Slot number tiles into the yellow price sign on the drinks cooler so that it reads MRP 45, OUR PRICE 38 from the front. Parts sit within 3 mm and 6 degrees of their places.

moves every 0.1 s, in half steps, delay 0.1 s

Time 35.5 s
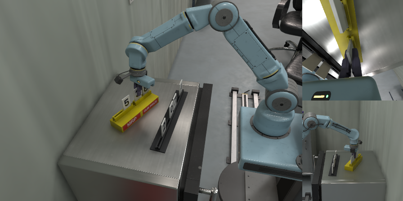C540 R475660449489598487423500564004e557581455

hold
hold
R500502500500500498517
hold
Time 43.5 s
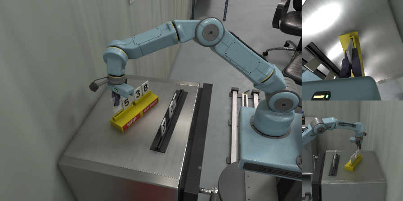C540 R456653426483597481424500564004e544592448

hold
hold
hold
R502504502
R502508502
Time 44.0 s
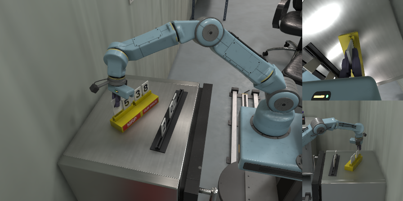C540 R455654426483597481423500564004e544592448

R502512500
R502516500
R500520500
R500520500
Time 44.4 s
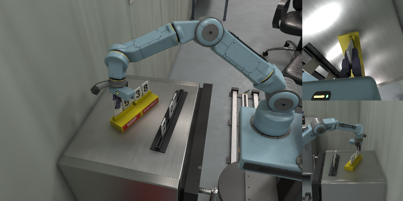C540 R456656426483597481423500564004e544592449

R500520500
R500516500
R500512500
R500508500
